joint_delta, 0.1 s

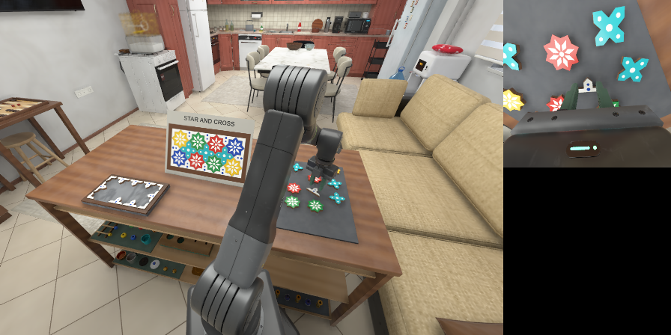R joints 42 45 77 0 58 15, 425 -416 46, 0 0 -100, -84 -54 0, 34. Torso joints 342. Base. Camera -86 -20 633, 75 -16 -64, -21 -98 0

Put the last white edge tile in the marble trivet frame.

R502510506502483502500 B500500500
